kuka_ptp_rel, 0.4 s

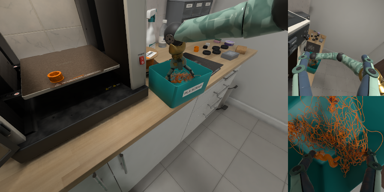R joints 27 59 -43 76 51 -82 140, 323 -423 82, -15 -25 -96, -60 -74 28, 81, tips 0 -40 97, 0 52 95. L joints 120 35 -89 111 -19 26 -111, 295 -107 597, -11 -97 -20, -92 2 39, 83, tips 0 50 96, 0 -49 97. Torso joints 508. Camera 97 -55 345, 59 -48 -65, -63 -78 0

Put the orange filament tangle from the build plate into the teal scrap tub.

R: PTP_REL {A1 -0.23, A2 -0.73, A3 -0.15, A4 -1.09, A5 -0.48, A6 0.82, A7 -0.21}
R: GRIP(66.8)
R: SET_index({index_x 0.0, index_y 1.7, index_z -0.4})
